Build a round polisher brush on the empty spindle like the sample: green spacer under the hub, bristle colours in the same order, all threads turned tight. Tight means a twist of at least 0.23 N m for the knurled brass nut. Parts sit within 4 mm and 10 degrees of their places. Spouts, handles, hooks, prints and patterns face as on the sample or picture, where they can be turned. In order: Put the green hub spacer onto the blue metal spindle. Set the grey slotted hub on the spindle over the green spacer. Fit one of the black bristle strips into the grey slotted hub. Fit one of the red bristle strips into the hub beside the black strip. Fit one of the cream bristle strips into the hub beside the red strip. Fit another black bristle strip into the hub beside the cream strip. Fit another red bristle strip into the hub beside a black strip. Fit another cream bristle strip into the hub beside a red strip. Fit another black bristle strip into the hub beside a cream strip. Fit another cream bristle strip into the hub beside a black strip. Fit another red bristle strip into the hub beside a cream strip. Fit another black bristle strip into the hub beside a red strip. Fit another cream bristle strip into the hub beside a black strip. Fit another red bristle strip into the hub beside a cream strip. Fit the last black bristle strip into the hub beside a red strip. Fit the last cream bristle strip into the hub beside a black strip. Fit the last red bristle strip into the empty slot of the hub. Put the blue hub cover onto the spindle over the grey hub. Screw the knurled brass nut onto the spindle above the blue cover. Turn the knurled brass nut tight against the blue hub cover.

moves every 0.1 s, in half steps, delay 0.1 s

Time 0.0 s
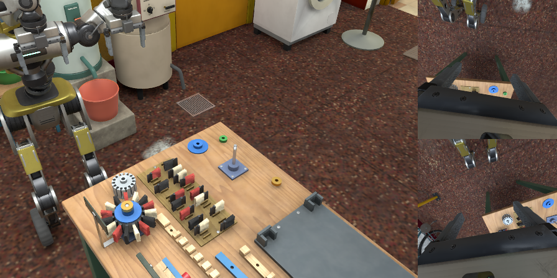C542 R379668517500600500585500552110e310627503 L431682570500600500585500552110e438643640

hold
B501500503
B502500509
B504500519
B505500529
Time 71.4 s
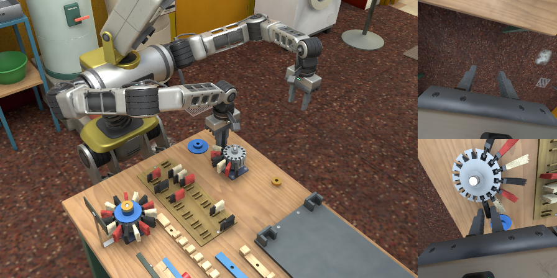C542 R515735508500600500422500438015e459660466 L580709531500600499438500579020e547669593

R487444484 L464492453
R472426466 L442506429
R453430438 L427522413e509482445
R436446420500500500535 L421530407e507482437
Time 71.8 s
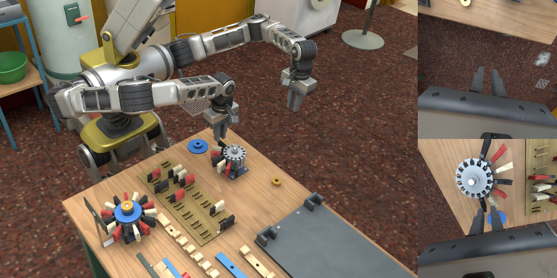C542 R511723503500600500422500438015e452652459 L571709519500600500438500579017e549666585

R427462408 L422534405e507486427
R423474403 L422536405500500500500e504490420
R423482400 L422536405e500492412
R423484400 L422536405e495496409
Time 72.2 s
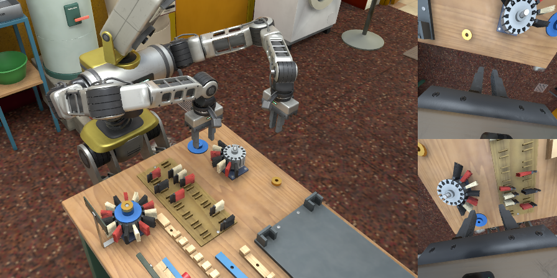C542 R496715483501600500422501438050e433647443 L554716499500600500438500579017e550663568

R422482402 L422536405e488500404
R422482402 L422536405e482504400
R422482402 L422536405e475508400
R423484400 L422536405e466508398
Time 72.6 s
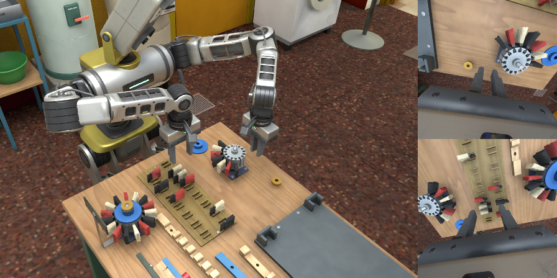C542 R479711462501600500422501438050e410648433 L538724479500600500438500579017e546664547

R425484402 L422538405e458516398
R423482403 L424538406
R423482403 L431538413
R422482402e415522500 L440538425
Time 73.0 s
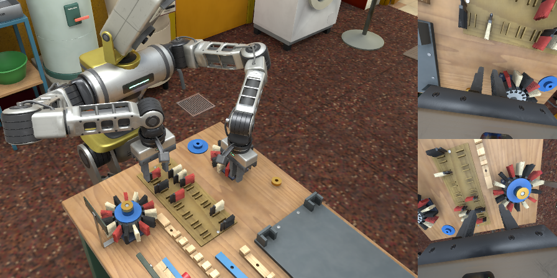C542 R463708441500600501422501438050e389653429 L521732459500600500438500579017e536668526

R422482402e422520504 L459534450
R423482403 L479528474
R425482402 L494516491
R425484402
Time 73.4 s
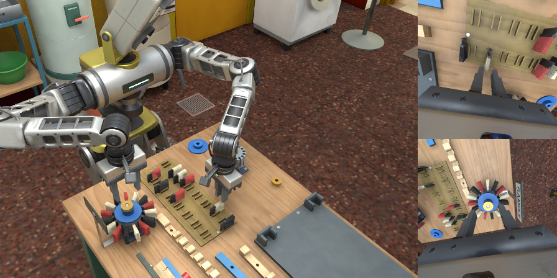C542 R446704420501600501422501438050e374659429 L514739449500600500438500579017e530672518

R425486402
R425492404
R431512411e477516506
R443528424e482514505
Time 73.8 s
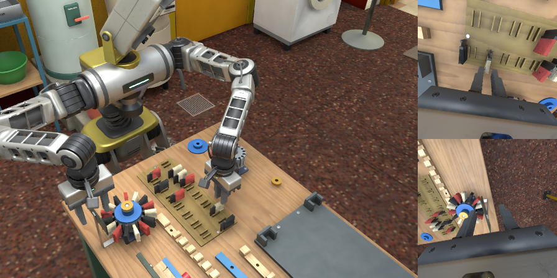C542 R430702399500600501422501438050e366663431 L514739449500600500438500579017e530672519

R465534452
R485532480
R496520495 L500500500
hold
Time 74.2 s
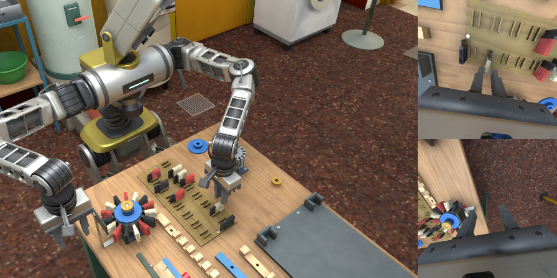C542 R423709391500600501422500438050e365666431 L514739449500600500438500579017e530672519

hold
R502500501
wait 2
R502500501
hold
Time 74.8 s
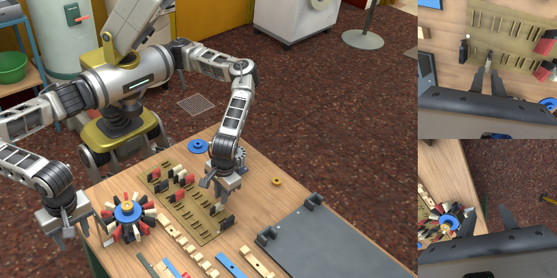C542 R424709391500600500422500438050e365666431 L514739449500600500438500579017e530672519

hold
hold
L500512500
L499526497
L499534497
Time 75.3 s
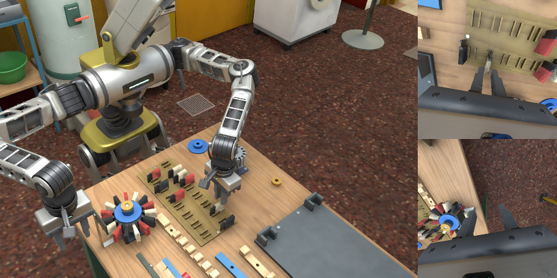C542 R424709391500600500422500438050e365666431 L514741449500600500438500579017e530674518

L500530500
L500520500
L500510500500500500482
hold
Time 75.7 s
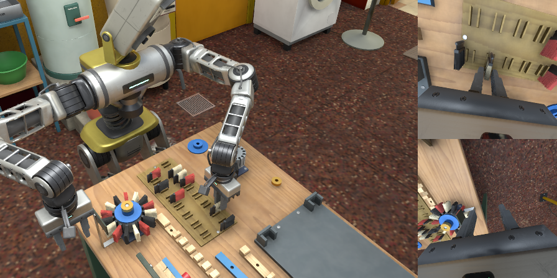C542 R424709391500600500422500438050e365666431 L514746449500600500438500579012e530676518

hold
hold
L502498501
L502486501
L501470503500504500500
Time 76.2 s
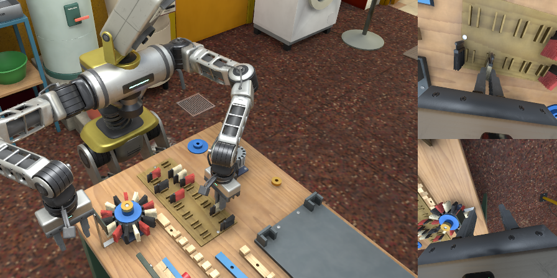C542 R424709391500600500422500438050e365666431 L514745449500600500438500579008e530675518

L510448514500524500500
L519432528500548500500
L530434545500574500500
L536444557502592501500
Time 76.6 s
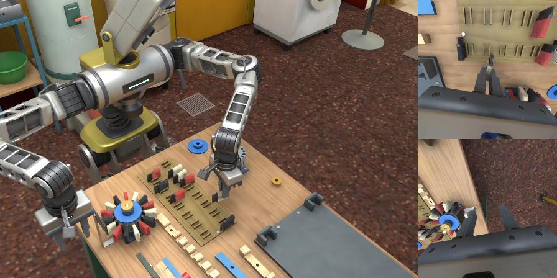C542 R424709391500600500422500438050e365666431 L517732455500600499467501594008e535669524

L540456562502600501500e538478561
L540464562502602501500
L540470562501602498500
L541474560500602500500
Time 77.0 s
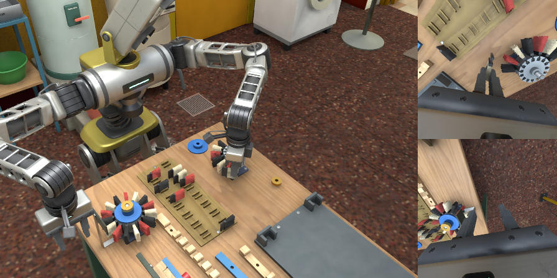C542 R424709391500600500422500438050e365666431 L526724468500600500539500592008e543666538

L539482559500598500500
L537494555500590500500
L524510539503564499500
L514518519503534499500
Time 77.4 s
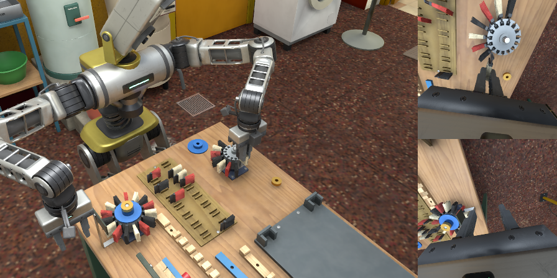C542 R424709391500600500422500438050e365666431 L533723479500600500585501552008e548668550

L504516505501514498500
hold
hold
hold
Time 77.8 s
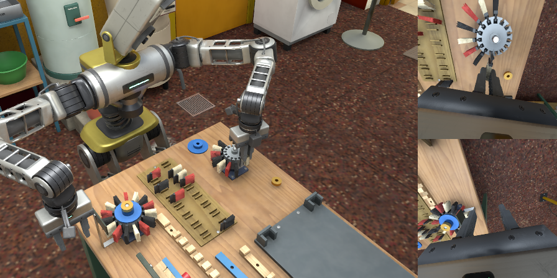C542 R424709391500600500422500438050e365666431 L534725480500600500588500547008e548669550

L500500500
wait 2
L500506500
L498514499500498500500
L498522499
L498528499e502508501
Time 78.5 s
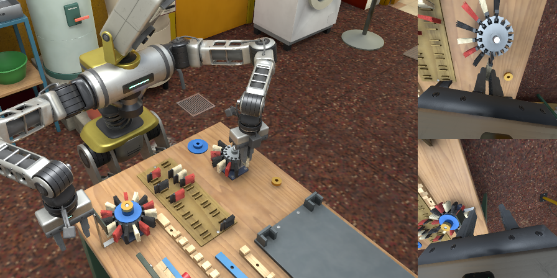C542 R424709391500600500422500438050e365666431 L533727479500600500588500548008e548670550

L499536502e501508498
L500540500
L500532500
L500522500
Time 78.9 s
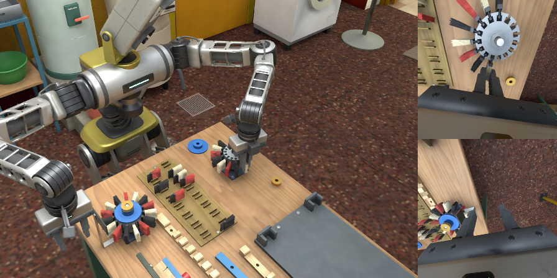C542 R424709391500600500422500438050e365666431 L533735479500600500588500547008e549673549

L500510500
hold
L500500500
hold
L500500500500500500510
L500500500500500500507
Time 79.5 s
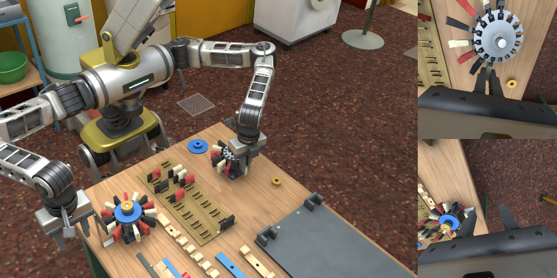C542 R424709391500600500422500438050e365666431 L533736479500600500588500548008e549674549

hold
hold
L500498500
L500486500
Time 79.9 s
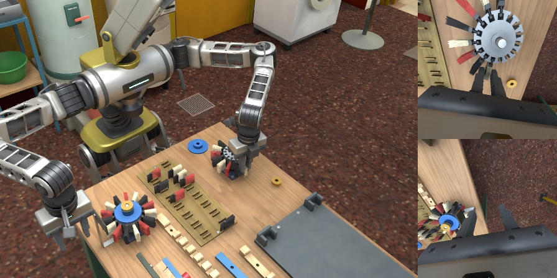C542 R424709391500600500422500438050e365666431 L533736479500600500588500547015e549674549

L498468499
L492444497500492500500
L480430494500480500503
L450446480500452500500
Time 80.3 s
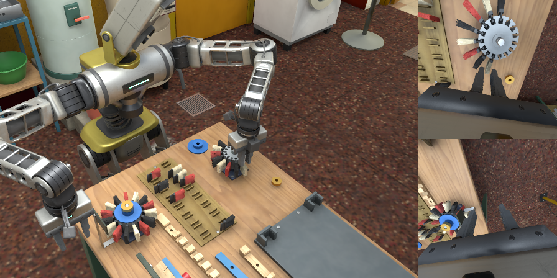C542 R424709391500600500422500438050e365666431 L532725479500600500585500553018e548669549

L421474470500424500500e476470454
L404500463500408500500e469476442
L400510462500400500500e464480436
L395516462499398502500e459486433
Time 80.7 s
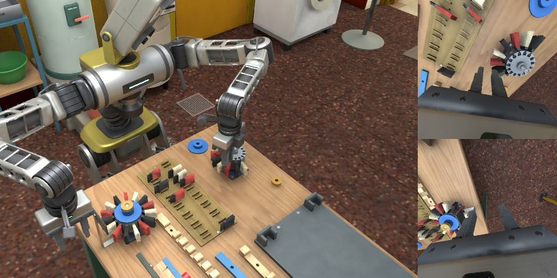C542 R424709391500600500422500438050e365666431 L513723472501600500538499593018e542664537

L395516462499396502500e453486431
L397520463499396502500e446488431
L401524463499400502500
L418542470500418500500
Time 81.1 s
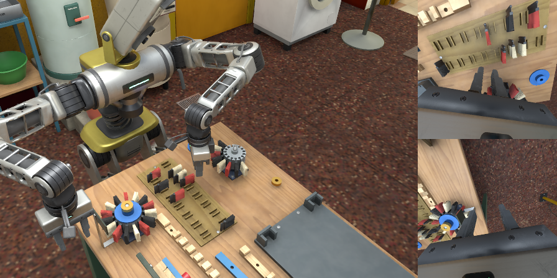C542 R424709391500600500422500438050e365666431 L491728463500600500465500594018e530661523

L441556476500440500500
L467554487499466502500
L488540496
L500520500
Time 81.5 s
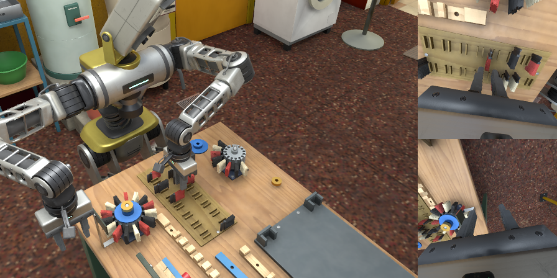C542 R424709391500600500422500438050e365666431 L483738460500600500440500580018e525665516

hold
L500500500
hold
L500502500
L500512500
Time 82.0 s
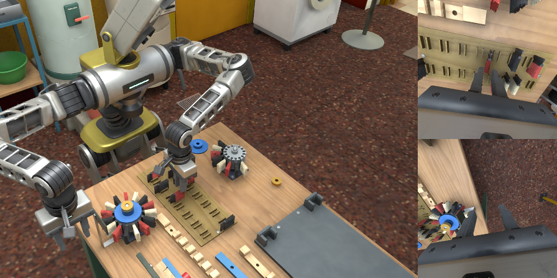C542 R424709391500600500422500438050e365666431 L483739460500600500440500580018e525666516

L500524500
L500530500
L500530500
L498520499
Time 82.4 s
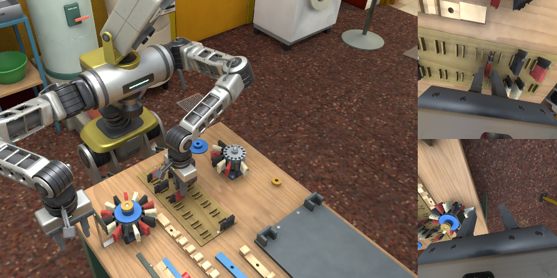C542 R424709391500600500422500438050e365666431 L483745460499600500440500580018e525669515

L500510500500500500482
hold
hold
hold
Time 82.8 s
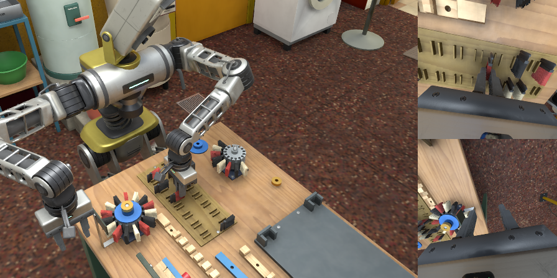C542 R424709391500600500422500438050e365666431 L483746460499600500440500580008e525670515

L500498500
L500488500
L502472501
L511450505498508499500
L528432512500518500500
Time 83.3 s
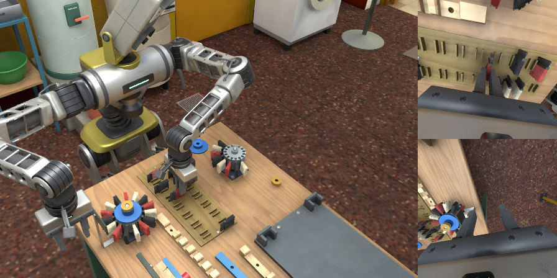C542 R424709391500600500422500438050e365666431 L483740461500600500442500581008e526667516

L557428523501538498500
L582438532501554498500
L596454540502564501500e555486572
L603466544502568501500
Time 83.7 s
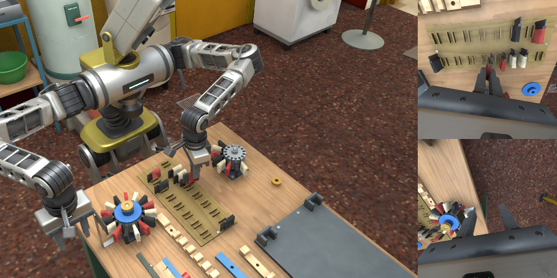C542 R424709391500600500422500438050e365666431 L499727467500600500474500596008e536662529

L606474544501572498500
L606478544501572498500
L606482544500572500500
L606486544500572500500
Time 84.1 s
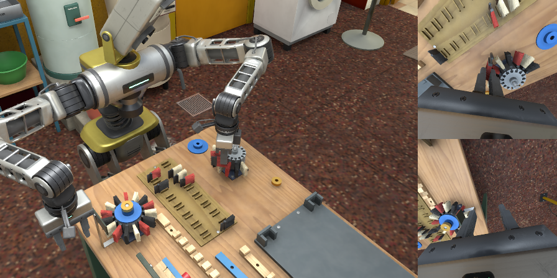C542 R424709391500600500422500438050e365666431 L521722477500600499525501597008e545664545

L596496540501564498500
L578506532501554498500
L550516520501536498500e507506525
L525520510500518500500e504506512
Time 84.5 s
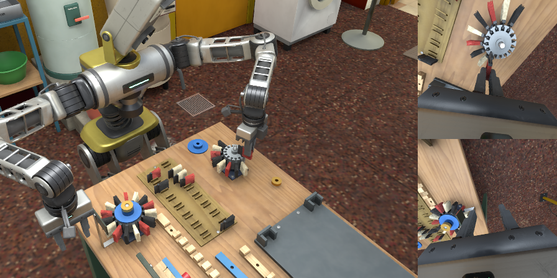C542 R424709391500600500422500438050e365666431 L538723484500600500560500580008e549667555

L506514502
L500506500
hold
hold
hold
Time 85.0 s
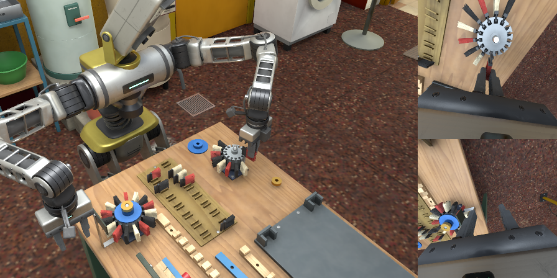C542 R424709391500600500422500438050e365666431 L539724484500600500562500579008e549668555

L500508500
L500516500
L500522500
L501524498
L502534501
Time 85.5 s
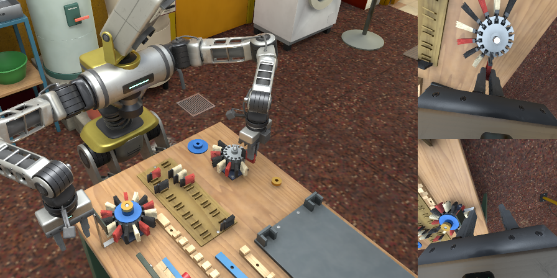C542 R424709391500600500422500438050e365666431 L539728484500600500562500579008e550670555

L500540500
L500534500
L500522500
L500510500
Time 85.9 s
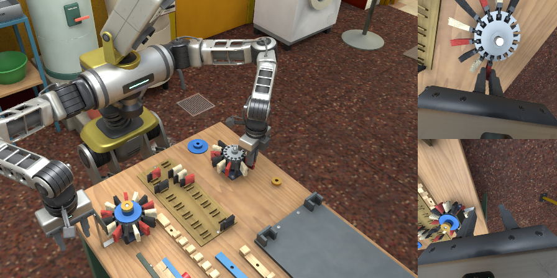C542 R424709391500600500422500438050e365666431 L539735484500600500562500579008e550673555

hold
hold
L500500500500500500510
L500500500500500500507
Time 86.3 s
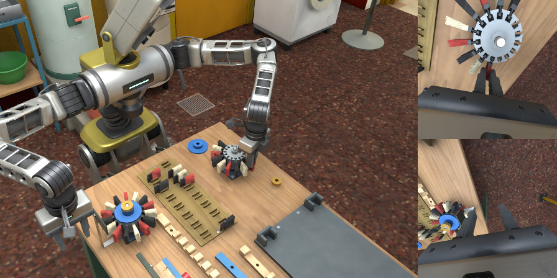C542 R424709391500600500422500438050e365666431 L539736484500600500562500579014e550673555

L500498500
L500484500
L499466497
L497444491500492500500
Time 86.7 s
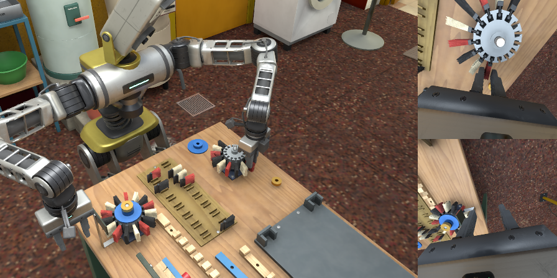C542 R424709391500600500422500438050e365666431 L539734484500600500562500579015e550672555

L492434477500480500503
L480456445500456500500e479470446
L467492414500432500500
L459520394501416498500
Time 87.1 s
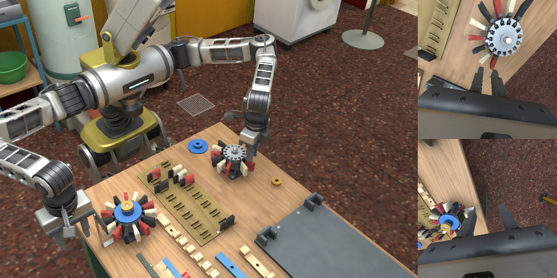C542 R424709391500600500422500438050e365666431 L536724476500600500542500591018e546666544

L456532387500410500500
L458536386500406500500
L459538387500406500500
L461538395498416499500
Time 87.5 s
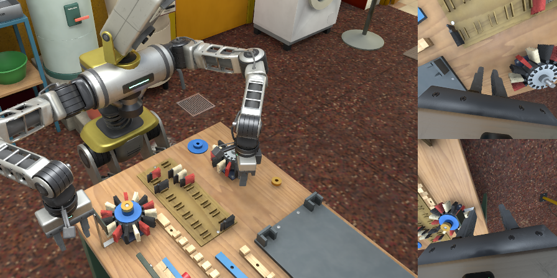C542 R424709391500600500422500438050e365666431 L527730452500600501477499597018e532671520

L467538411498428499500
L479536442498452499500
L491530472498476499500
L500518490
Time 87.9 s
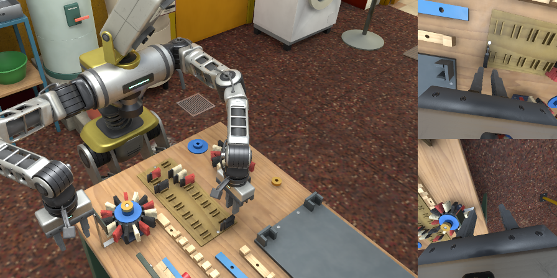C542 R424709391500600500422500438050e365666431 L521737436500600501437499578018e517678507

hold
hold
hold
L501512498
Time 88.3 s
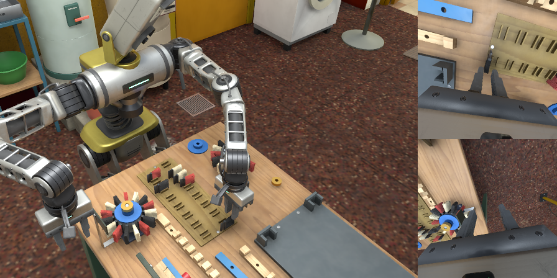C542 R424709391500600500422500438050e365666431 L521739435500600500436500577018e517678507

L501526498
L498534499
L498530499
L500520500
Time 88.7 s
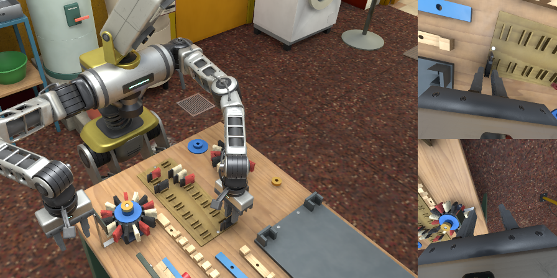C542 R424709391500600500422500438050e365666431 L521745435500600500436500577018e516682507

L500510500500500500482
hold
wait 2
L500498500
L500486500
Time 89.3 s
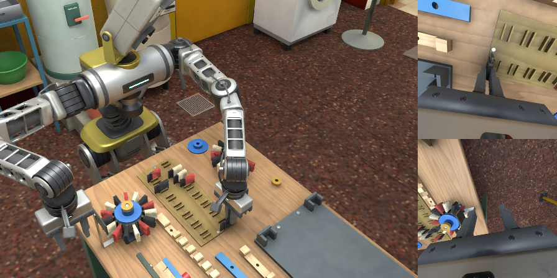C542 R424709391500600500422500438050e365666431 L521746435500600500436500577008e516682507

L502468504500502500500
L508442520500510500500
L516424543500520500500
L529428574500536500500
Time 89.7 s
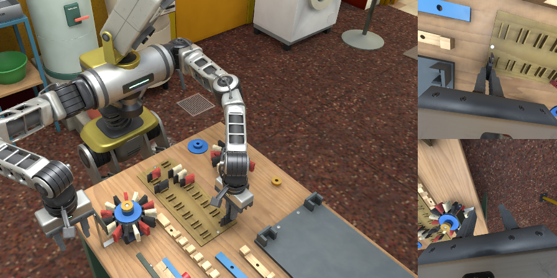C542 R424709391500600500422500438050e365666431 L522737438500600500440500580008e523675512

L539444598500548500500e588446595
L544462613502554501500e583458609
L545474618502558501500
L546482620502560501500
